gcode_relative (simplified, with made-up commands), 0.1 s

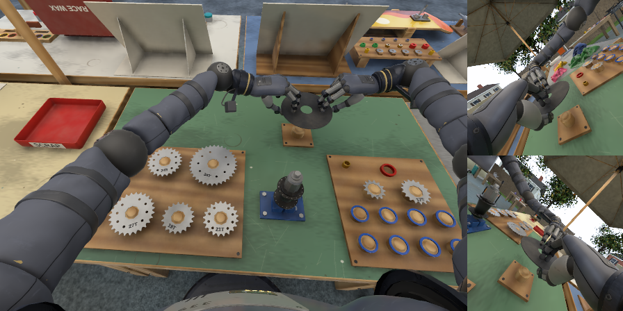R 575 -320 117, 4 57 -82, -1 82 57, 18, tips 15 30 124, 23 62 125, 6 65 125, -10 42 56, -22 42 51. L 581 -203 116, -3 -57 -82, 10 81 -57, 18, tips 15 -30 124, 23 -63 125, 7 -64 124, -10 -42 56, -22 -42 51. Base. Head -5 55. Camera 122 -6 551, 57 -5 -82, -8 -100 0

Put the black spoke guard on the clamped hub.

T1 G91 G1 X0.1 Y0.3 Z7.6 A0.0 B0.0 C0.0 S3.6
T2 G91 G1 X0.0 Y-0.1 Z7.3 A0.0 B0.0 C0.0 S3.2
